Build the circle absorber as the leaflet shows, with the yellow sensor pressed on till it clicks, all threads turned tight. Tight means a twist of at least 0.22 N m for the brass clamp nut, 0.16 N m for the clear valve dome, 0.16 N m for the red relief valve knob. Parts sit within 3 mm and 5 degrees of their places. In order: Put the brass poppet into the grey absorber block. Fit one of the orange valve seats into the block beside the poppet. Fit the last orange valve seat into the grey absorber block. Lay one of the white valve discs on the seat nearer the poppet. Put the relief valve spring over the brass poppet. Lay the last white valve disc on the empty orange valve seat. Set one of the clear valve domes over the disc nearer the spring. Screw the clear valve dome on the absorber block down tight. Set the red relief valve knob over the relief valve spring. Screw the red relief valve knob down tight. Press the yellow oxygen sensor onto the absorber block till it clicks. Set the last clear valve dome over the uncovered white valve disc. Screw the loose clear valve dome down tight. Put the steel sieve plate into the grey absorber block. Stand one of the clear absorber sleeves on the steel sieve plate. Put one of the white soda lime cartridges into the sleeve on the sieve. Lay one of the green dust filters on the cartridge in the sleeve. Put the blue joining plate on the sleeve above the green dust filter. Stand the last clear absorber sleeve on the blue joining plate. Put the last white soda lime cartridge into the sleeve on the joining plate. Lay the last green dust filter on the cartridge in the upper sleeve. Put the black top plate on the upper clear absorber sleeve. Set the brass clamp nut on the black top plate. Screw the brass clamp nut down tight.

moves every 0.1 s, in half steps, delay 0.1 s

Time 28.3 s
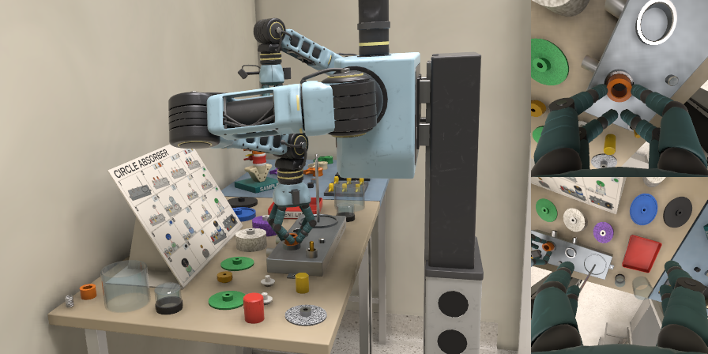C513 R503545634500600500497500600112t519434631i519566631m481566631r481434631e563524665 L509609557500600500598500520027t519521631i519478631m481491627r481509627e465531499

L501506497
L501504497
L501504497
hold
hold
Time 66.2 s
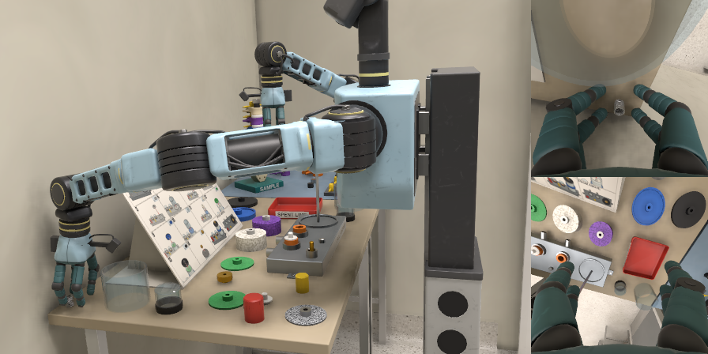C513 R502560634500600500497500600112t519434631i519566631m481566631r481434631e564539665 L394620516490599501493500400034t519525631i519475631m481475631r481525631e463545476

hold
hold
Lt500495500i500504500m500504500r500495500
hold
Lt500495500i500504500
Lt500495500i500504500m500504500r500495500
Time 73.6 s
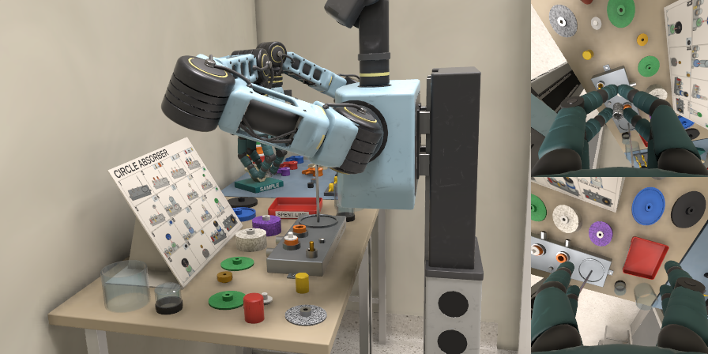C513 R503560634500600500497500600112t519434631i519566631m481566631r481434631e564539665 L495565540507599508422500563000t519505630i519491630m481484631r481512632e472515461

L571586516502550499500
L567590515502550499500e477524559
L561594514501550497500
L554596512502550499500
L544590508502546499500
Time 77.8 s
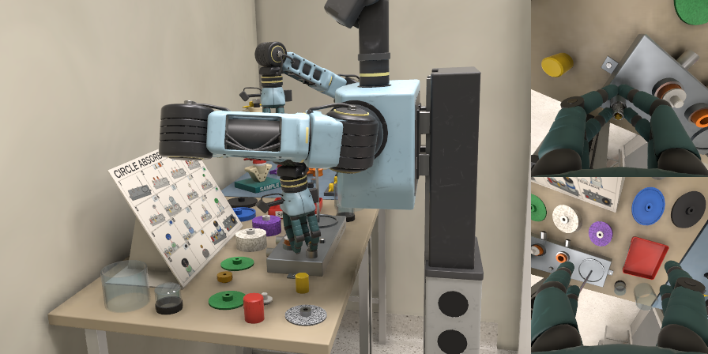C513 R503560634500600500497500600112t519434631i519566631m481566631r481434631e564539665 L514609544510599504472499596000t519505630i519491630m481484631r481512632e463533484

hold
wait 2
Lt500501500i500500499m500505499r500494498
Lt500508501i500495501m500500499r500501499
Lt500515500i500488501m500495499r500508499
Lt500516501i500487502m500493500r500510500
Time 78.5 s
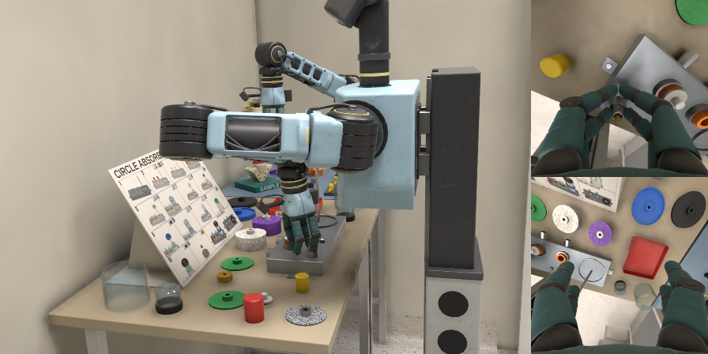C513 R503560634500600500497500600112t519434631i519566631m481566631r481434631e564539665 L514610544510599504472499596008t519512631i519487630m481483631r481514631e463533484

Li500490501m500493500r500510500
Lt500506500m500496500r500506500
hold
hold
Li500499500
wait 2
L501476497
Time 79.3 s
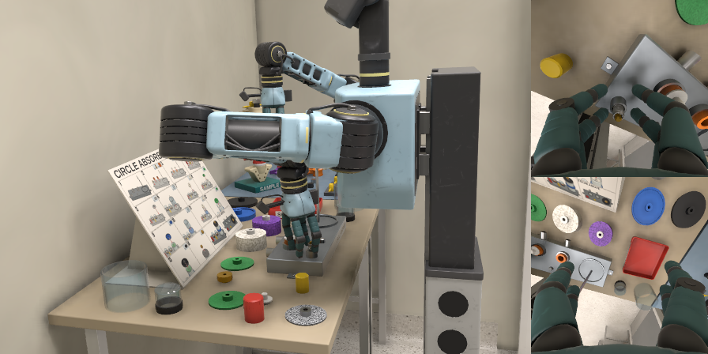C513 R503560634500600500497500600112t519434631i519566631m481566631r481434631e564539665 L514610544510599504472499596030t519523631i519477631m481477631r481524631e463533484

L503452497
L501428497e507460486
L504420498e509454485
L501428497
L501442497
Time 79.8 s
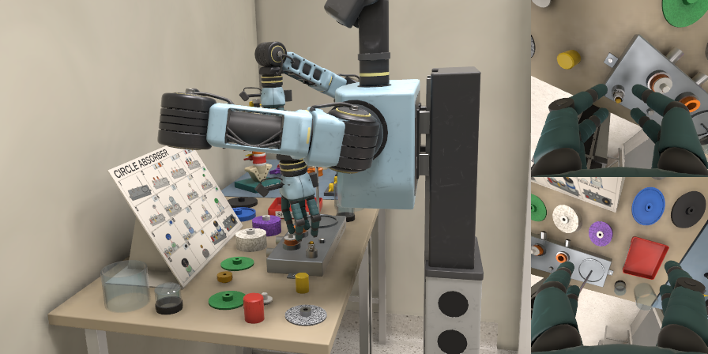C513 R503560634500600500497500600112t519434631i519566631m481566631r481434631e564539665 L514597544510599505472498596030t519523631i519477631m481477631r481524631e464526481

L501464497
hold
hold
hold
hold
B496500500
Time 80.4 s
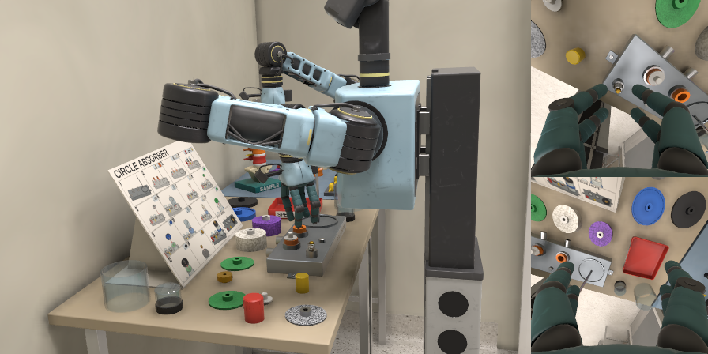C513 R503560634500600500497500600112t519434631i519566631m481566631r481434631e563539665 L514593544510599505472498596030t519523631i519477631m481477631r481524631e465524480

B485500501
B469499501
B455499501
B446499502
B444499502
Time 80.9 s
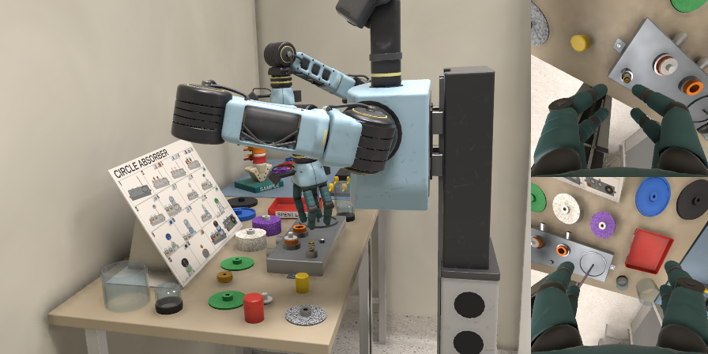C513 R516560630500600500496500600112t519434631i519566631m481566631r481434631e580539660 L527593540510599504471499596030t519523631i519477631m481477631r481524631e481524475

B449499502
B459499501
B473499501
hold
hold
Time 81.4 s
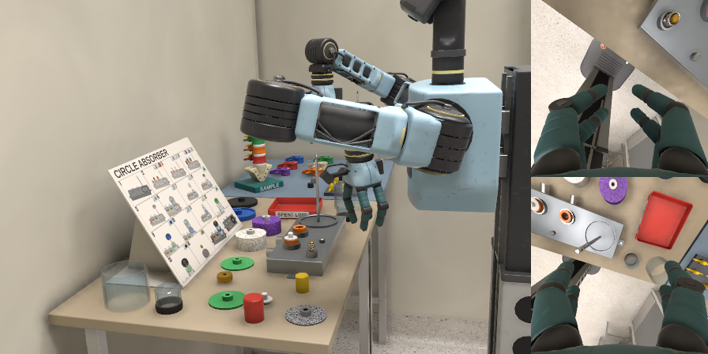C513 R537560623500600500496500600112t519434631i519566631m481566631r481434631e596539655 L548592533510599505471498596030t519523631i519477631m481477631r481524631e499524469

hold
hold
hold
hold
hold
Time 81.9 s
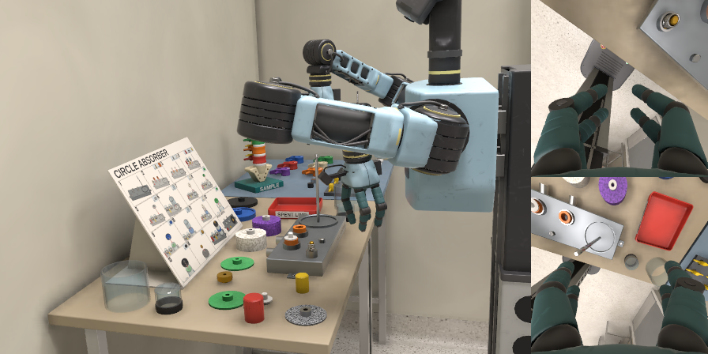C513 R535560623500600500496500600112t519434631i519566631m481566631r481434631e596539655 L547593534510599505471499596030t519523631i519477631m481477631r481524631e499524469

hold
hold
hold
hold
L500500496t500501500i500499500m500498500r500501500
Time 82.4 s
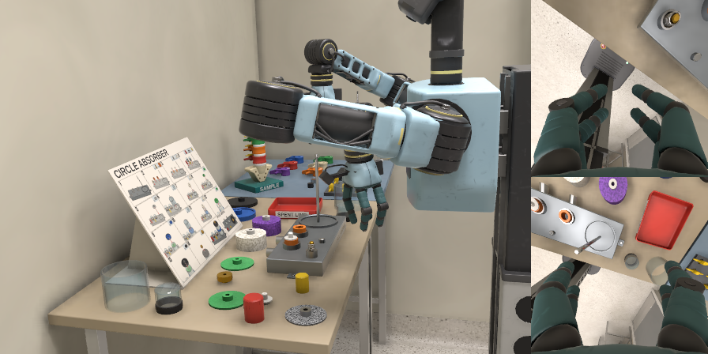C513 R535560623500600500496500600112t519434631i519566631m481566631r481434631e596539655 L547593534510599505471499596030t519523631i519477631m481477631r481524631e499524469

L481504487501498502500t500503500i500497500m500497500r500503500
L456510476499496503500
L425518462497494503500r500502500
L405524451498492505500
L391528445496490506500
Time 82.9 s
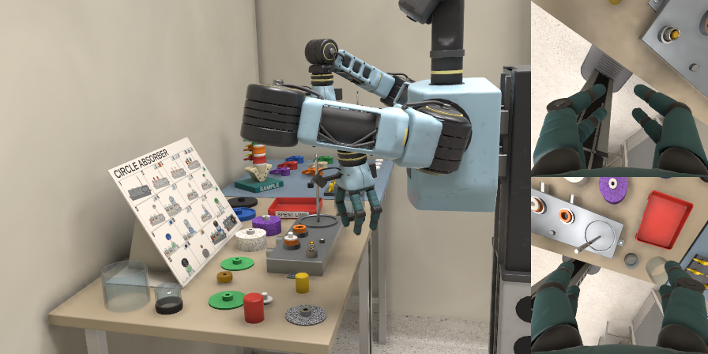C513 R536560623500600500496500600112t519434631i519566631m481566631r481434631e596539655 L539595530509600504469499595036t519526631i519474631m481474631r481526631e500527459

L386528440497490508500
L384528439495490509500
L382528440495490509500
L383530442495490509500
L385532443497490508500e526510455
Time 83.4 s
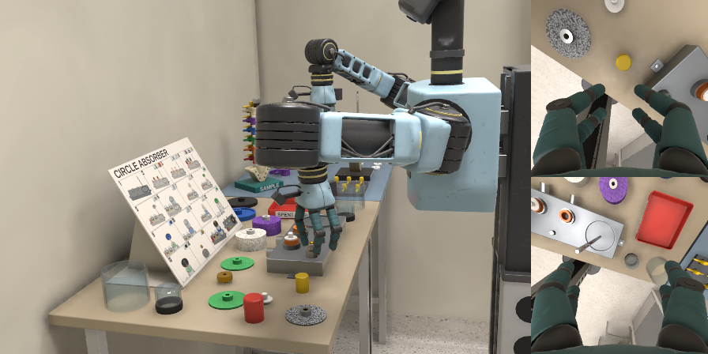C513 R536560623500600500496500600112t519434631i519566631m481566631r481434631e596539655 L515601519505600503462499593036t519526631i519474631m481474631r481526631e506532441

L397536449496490506500e519512465
L414540456496492506500e511512477
L442544470496494506500
L466542483
L486530493498496505500
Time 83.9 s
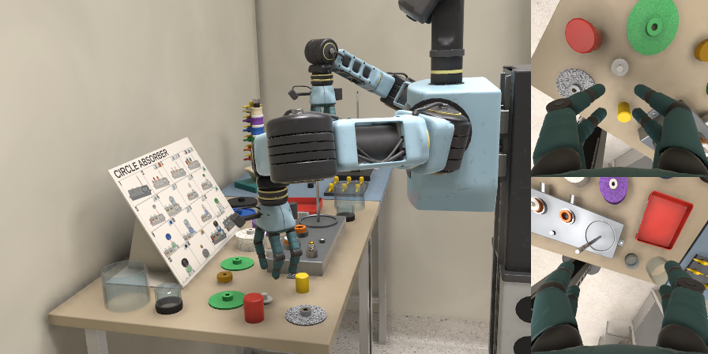C513 R536560623500600500496500600112t519434631i519566631m481566631r481434631e596538655 L497608510502600501457500590036t519526631i519474631m481474631r481526631e508534436

L497514497499498503500
hold
L502500499
hold
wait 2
L502510499
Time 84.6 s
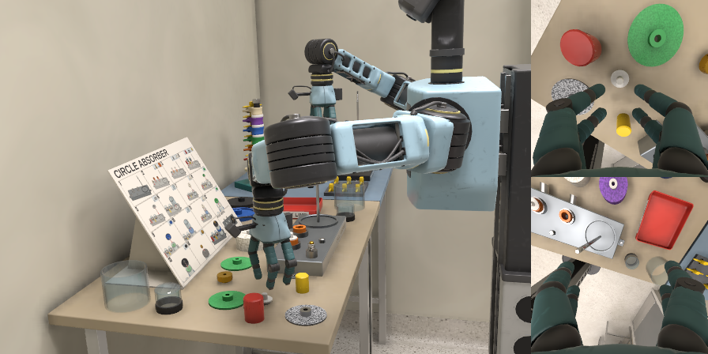C513 R536560623500600500496500600112t519434631i519566631m481566631r481434631e597538655 L495612509500600500456500590036t519526631i519474631m481474631r481526631e508536437

L500522500
L500532500
L499536498
L501534497
L502528499
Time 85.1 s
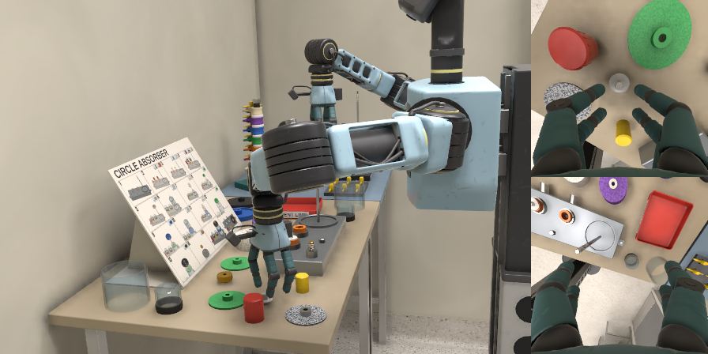C513 R536560623500600500496500600112t519434631i519566631m481566631r481434631e597538655 L495618509500600500456500590036t519526631i519474631m481474631r481526631e507538438

hold
hold
hold
Lt500495500i500506500m500505500r500495500
hold
L501500497t500495500r500495500
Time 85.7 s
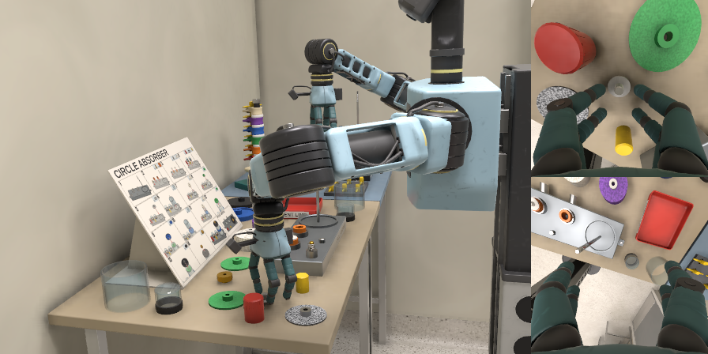C513 R536560623500600500496500600112t519434631i519566631m481566631r481434631e597538655 L495620510500600500456500590029t519523631i519477631m481477631r481523631e507539438

Lt500495500i500506500m500504500r500495500
Lt500495500i500506500m500504500r500495500
Lt500495500i500506500m500504500r500495500
Lt500495500i500506500m500504500r500495500
Lt500495500i500506500m500504500r500495500
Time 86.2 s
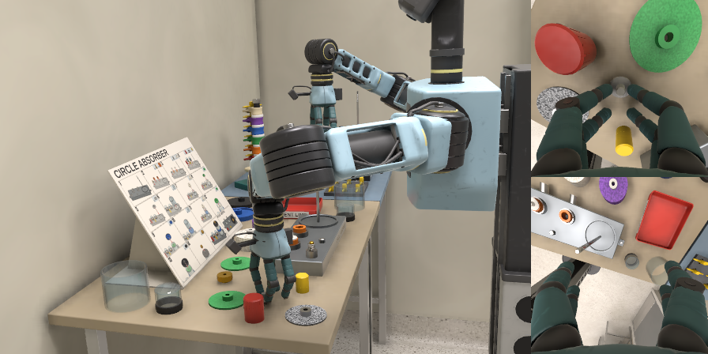C513 R536560623500600500496500600112t519434631i519566631m481566631r481434631e597538655 L495620509500600500456500590016t519517631i519484631m481482631r481517631e507539438

Lt500495500i500505500m500504500r500495500
Lt500499500i500501499m500504500r500495500
Lt500500499i500501499m500504500r500496500
Lm500504500
Lt500496499i500505498m500502499r500498499
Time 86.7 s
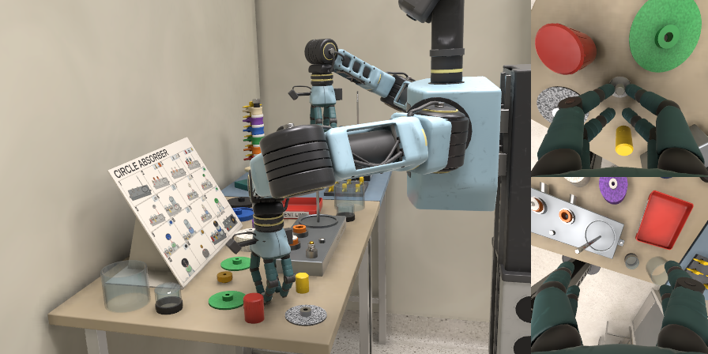C513 R536560623500600500496500600112t519434631i519566631m481566631r481434631e597538655 L495620509500600500456500590013t519515631i519486631m481488631r481511631e507539438

Lt500493498i500510497m500506498r500493497
Lt500490497i500515495m500509496r500489495
Lt500489496i500516494m500510496r500489495
hold
L502498499m500506497r500494497
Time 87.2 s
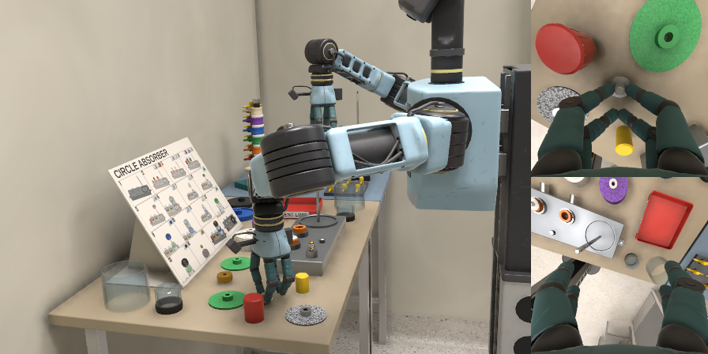C513 R536560623500600500496500600112t519434631i519566631m481566631r481434631e597538655 L495620509500600500456500590012t519515631i519486632m481493629r481505629e507539438

L502494499
L502490499
L502484499
L502480499
L504476498
L504474498
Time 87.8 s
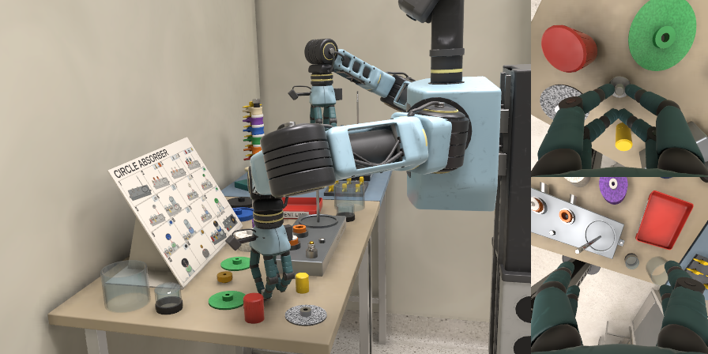C513 R536560623500600500496500600112t519434631i519566631m481566631r481434631e597538655 L495618509500600500456500590012t518514631i519486632m481493629r481505629e507538438

L502476499
L500480500
L499486498
L501492497
hold
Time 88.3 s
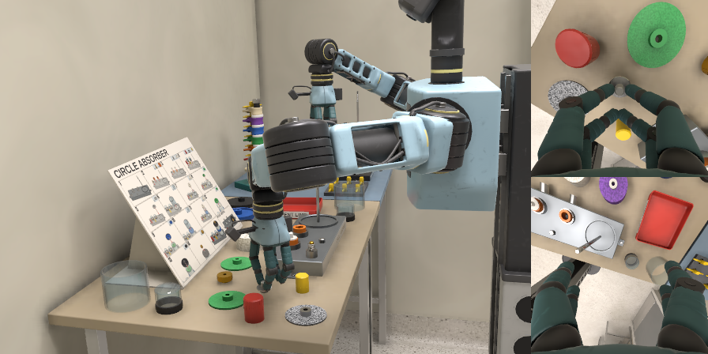C513 R536560623500600500496500600112t519434631i519566631m481566631r481434631e597538655 L495613510500600500456500590012t518514631i519486632m481493629r481505629e508537437

hold
L502498499
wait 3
L507480510500504500500
L512460525500508500500
L520444557501516502500e477470546
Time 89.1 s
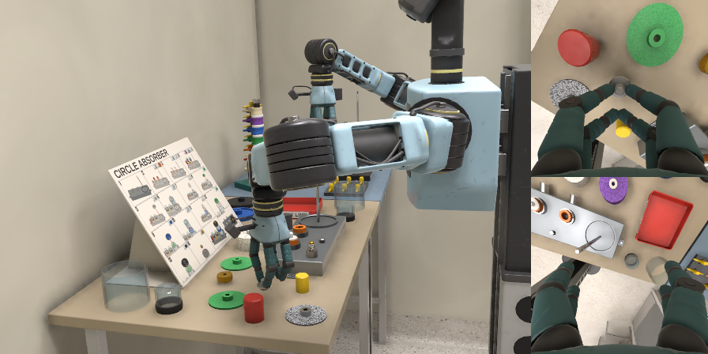C513 R536560623500600500496500600112t519434631i519566631m481566631r481434631e597538655 L495611510500600500457500590012t518514631i519486632m481493629r481505629e508536437

L528440584501520502500e467466571
L536446607500524500500e459466598
L539452618500524500500
L541460622500524500500
L544466623500524500500
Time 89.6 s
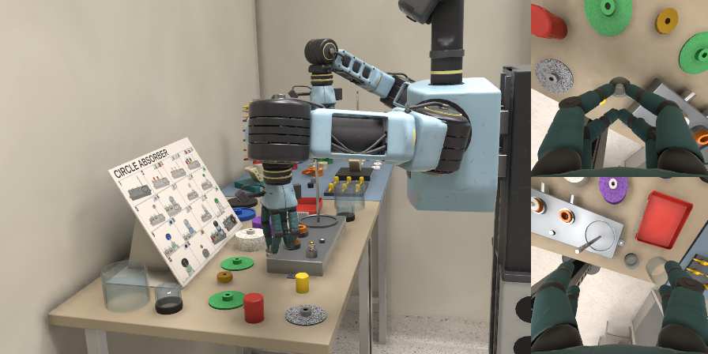C513 R536560623500600500496500600112t519434631i519566631m481566631r481434631e596539655 L501600529499600499470500596012t518514631i519486632m481493629r481505629e501530452

L544472623502524499500
L545478625502524499500
L543484626502524499500
L544488628502524499500
L543498626503524501500
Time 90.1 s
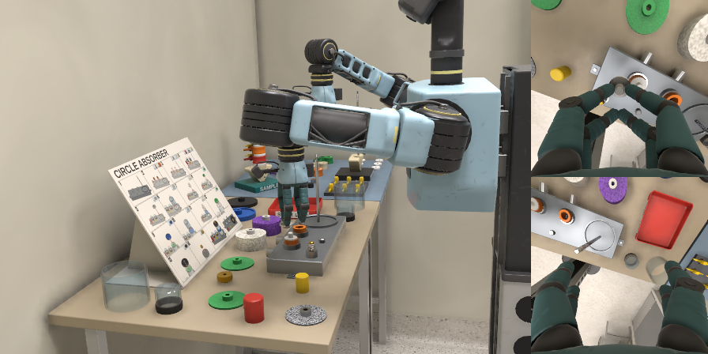C513 R536560623500600500496500600112t519434631i519566631m481566631r481434631e596539655 L511595558500600499489501599012t518514631i519486632m481493629r481505629e499528484

L542508624503524501500
L537524609503522501500
L530534588503518501500
L520542557503514501500
L510544531503510501500
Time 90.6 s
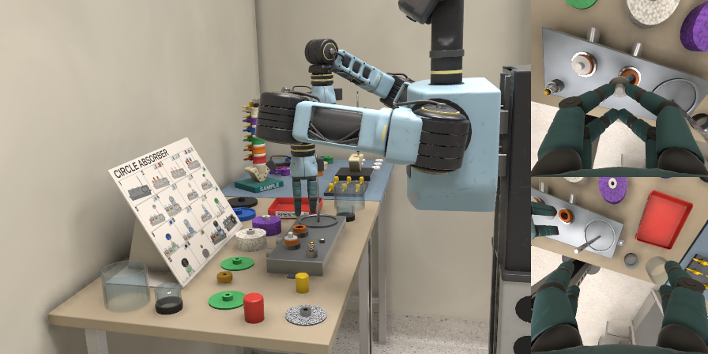C513 R536560623500600500496500600112t519434631i519566631m481566631r481434631e596539655 L518599579500600499503501600012t518514631i519486632m481493629r481505629e504532503

L502532510
hold
hold
hold
hold
L499500498
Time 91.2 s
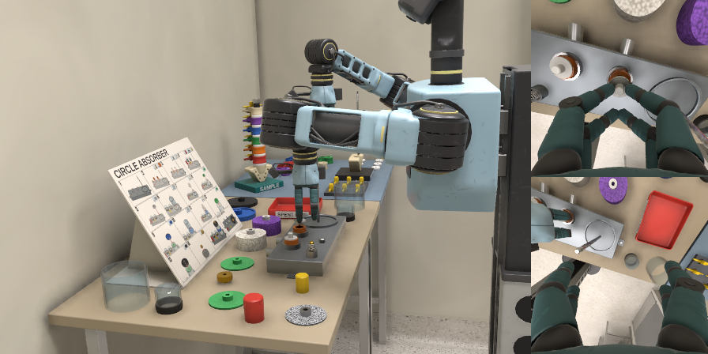C513 R536560623500600500496500600112t519434631i519566631m481566631r481434631e596539655 L519604581499600499506501600012t518514631i519486632m481493629r481505629e506535507

L499500498499500498500
L499504498497500497500
L499506498
L501508497
L501508497
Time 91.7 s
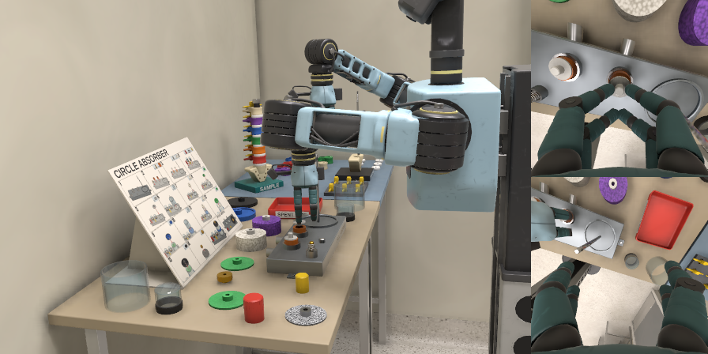C513 R536560623500600500496500600112t519434631i519566631m481566631r481434631e596539655 L518605582501600498506502600012t518514631i519486632m481493629r481505629e507536508

L501510497
L501510497
L501510497
hold
L503506497
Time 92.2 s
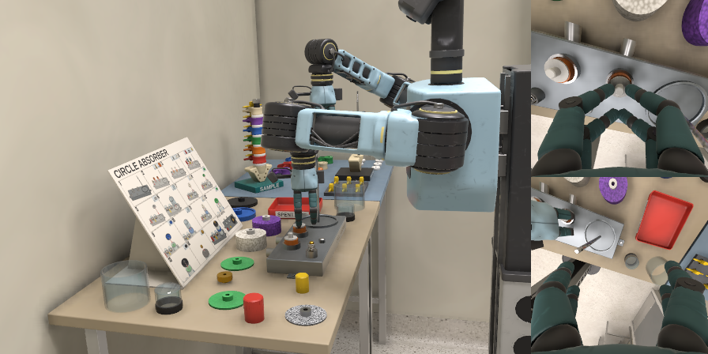C513 R536560623500600500496500600112t519434631i519566631m481566631r481434631e596539655 L518607582501600498506502600012t518514631i519486632m481493629r481505629e507537508

hold
L501504497
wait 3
L501500497i500516493
Lt500494497i500510495m500501499r500500499
Lt500503499i500499498m500491501r500511501
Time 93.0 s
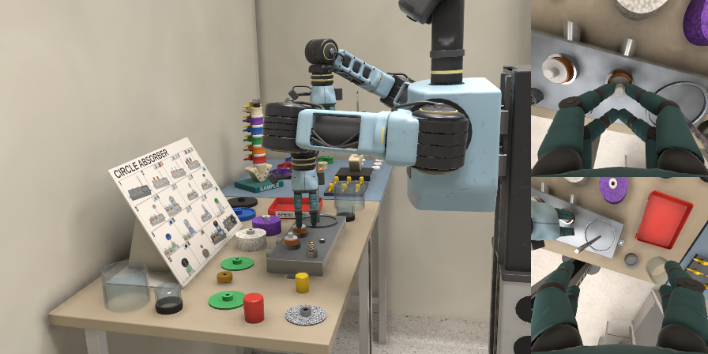C513 R536560623500600500496500600112t519434631i519566631m481566631r481434631e596539655 L519607581500600498506502600012t518514631i519486632m481492629r481505629e507537508

Lt500509500i500491499m500484502r500518502
Lt500510500i500489499r500517502
Lr500512502
Li500495500m500495501
Lt500501500
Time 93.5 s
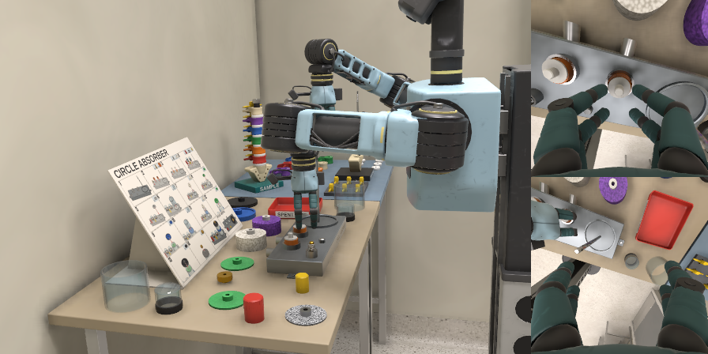C513 R536560623500600500496500600112t519434631i519566631m481566631r481434631e596539655 L518607581501600498506502600031t518524631i519476631m481478631r481522631e507537508

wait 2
L501472497t500512500i500488500m500487500r500513500
L497446493t500515500i500485500m500485500r500515500
L474432468t500513500m500486500
L446438441
L419458414502500499500i500497500
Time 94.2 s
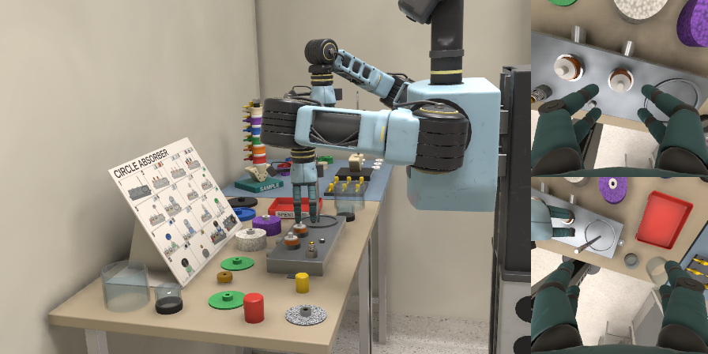C513 R536560623500600500496500600112t519434631i519566631m481566631r481434631e596539655 L516600579500600498506502600059t518538631i519463631m481463631r481537631e504533503

L406478400e467482401
L399494395r500501500
L399502395
L399508395499500503500
L400508394
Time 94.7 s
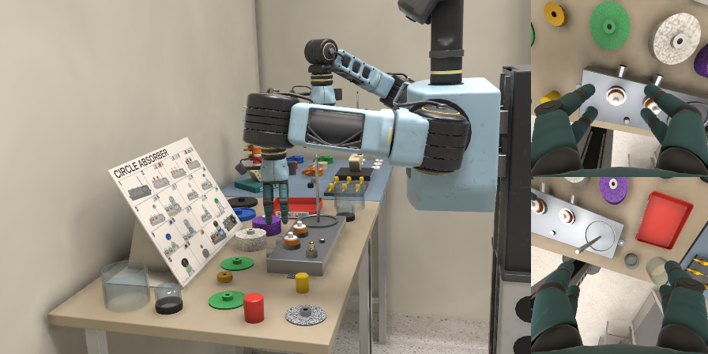C513 R536560623500600500496500600112t519434631i519566631m481566631r481434631e596539655 L496596560501600499507501600061t518539631i519461631m481461631r481538631e498531482

L399508392
L398508393500500500500
L398508393
L398508393
L398508393
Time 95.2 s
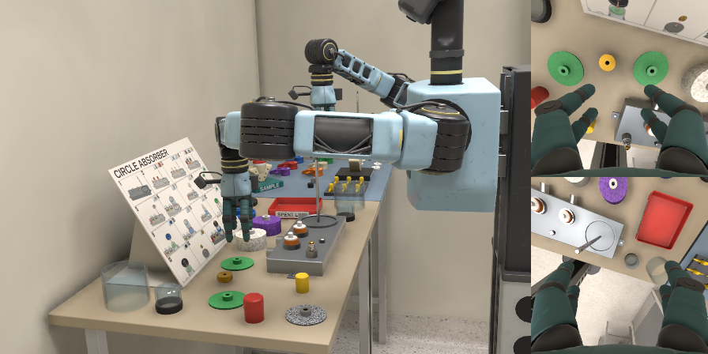C513 R536560623500600500496500600112t519434631i519566631m481566631r481434631e596539655 L474598538501600500507500600061t518539631i519461631m481461631r481539631e498533465

L399508392501498502500
L400510394
L401514396
L410520405
L423526419
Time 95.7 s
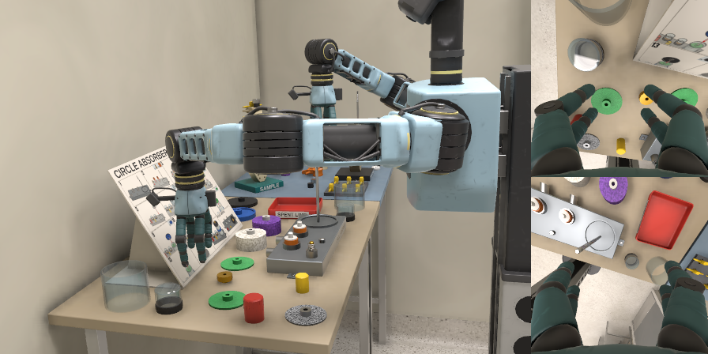C513 R536560623500600500496500600112t519434631i519566631m481566631r481434631e596539655 L453600517501600501506499600061t518539631i519461631m481461631r481539631e499536456

L446532441
L465534463
L483526482
hold
hold
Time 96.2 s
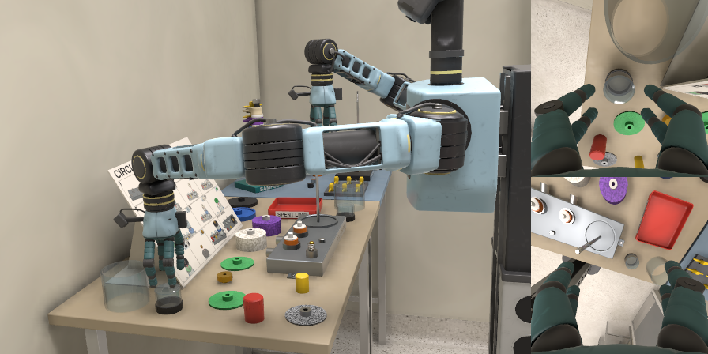C513 R536560623500600500496500600112t519434631i519566631m481566631r481434631e596539655 L443607507501600500506500600061t518539631i519461631m481461631r481539631e499539456

hold
hold
hold
L503512501501500502500
L503524501e498506505
L503536501e497508508
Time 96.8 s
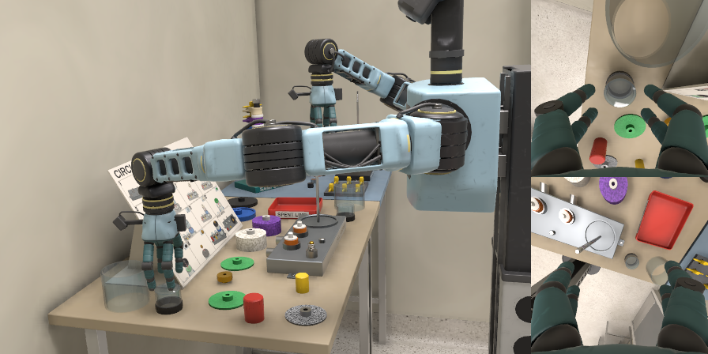C513 R536560623500600500496500600112t519434631i519566631m481566631r481434631e596539655 L443609507500600500506500600061t518539631i519461631m481461631r481539631e499540456

L503540501
L502536499
L502528499
L502516499
hold
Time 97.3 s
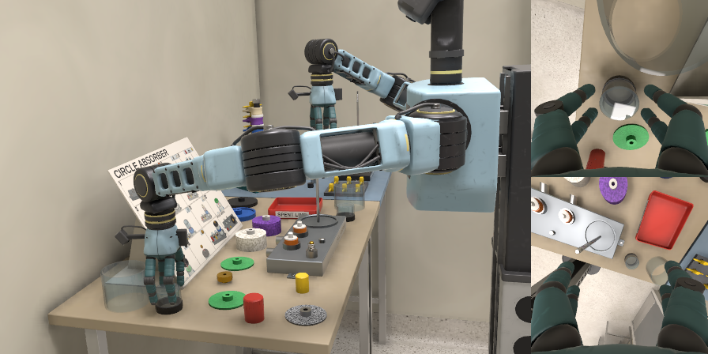C513 R536560623500600500496500600112t519434631i519566631m481566631r481434631e596539655 L443615507500600500506500600061t518539631i519461631m481461631r481539631e499542458

hold
Lt500494500i500506500m500506500r500494500
Lt500488500i500512500m500512500r500488500
Lt500488500i500512500
Lt500489500i500512500m500512500r500488500
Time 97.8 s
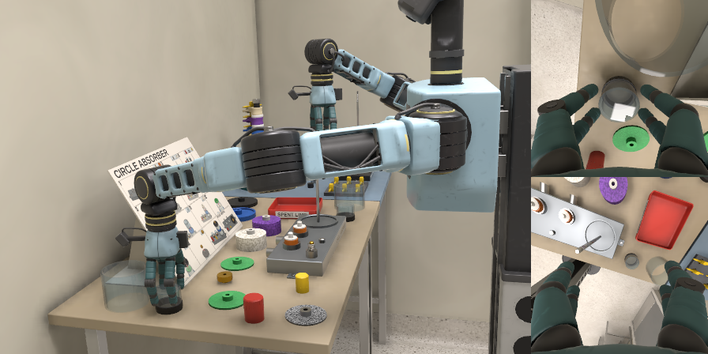C513 R536560623500600500496500600112t519434631i519566631m481566631r481434631e596539655 L443616507500600500506500600044t518530631i519470631m481469631r481530631e499542458

Lt500496500i500506500m500506499r500494499
Lt501500500i500504500m500505500r500495500
Lt500496499i500506498m500507498r500493498
Lt500491498i500512497m500513497r500487497
Lt500490497i500514496m500514496r500486496
L502496499r500486496
L502494499
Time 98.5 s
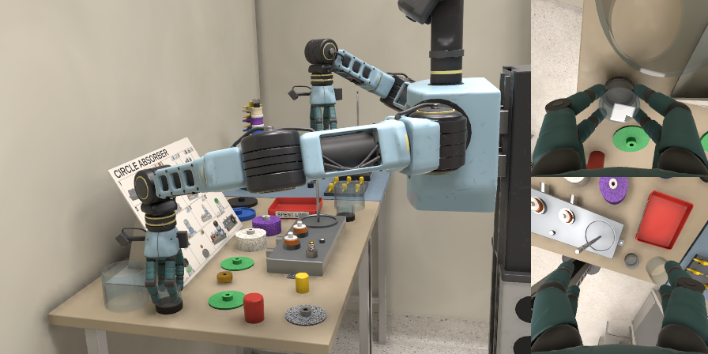C513 R536560623500600500496500600112t519434631i519566631m481566631r481434631e596539655 L443616507500600500506500600034t519525631i519474631m481475631r481525631e499542458

L502488499
L502484499m500514496
L504478498
L504474498
L501472497
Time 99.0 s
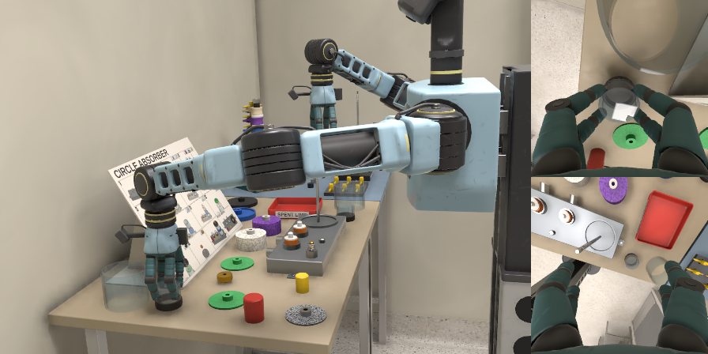C513 R536560623500600500496500600112t519434631i519566631m481566631r481434631e596539655 L443613507500600500506500600034t519524630i519474631m481475631r481525631e499541457

L501474497
L501480497
L502486499
hold
L502494499
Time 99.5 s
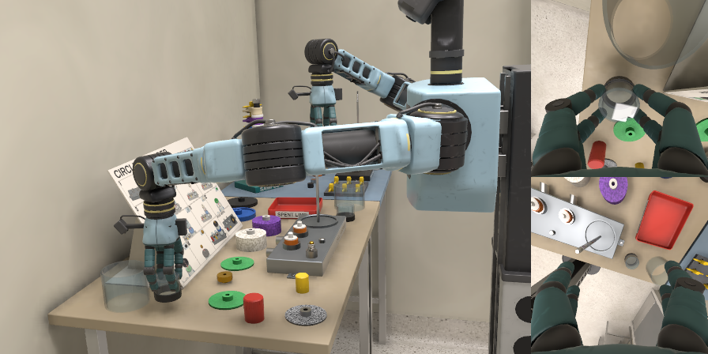C513 R536560623500600500496500600112t519434631i519566631m481566631r481434631e596539655 L443609507500600500506500600034t519524630i519474631m481475631r481525631e499539457

hold
hold
hold
L514480507500496500500
L529460520500488500500
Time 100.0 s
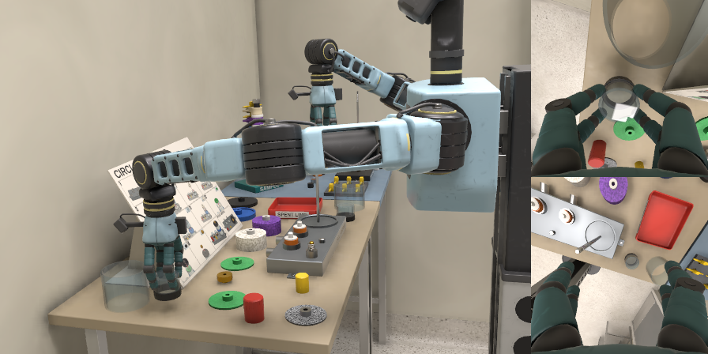C513 R536560623500600500496500600112t519434631i519566631m481566631r481434631e596539655 L443608508500600500505500600034t519524630i519474631m481475631r481525631e499539456

L556446545500480500500
L581446566500474500500
L600454584500470500500t499491498i501516495m501516495r501485495
L609464588499468498500t499490498i501518495m501518495r501483495
L613470591499468498500t499489497i501520494m501520493r501481494
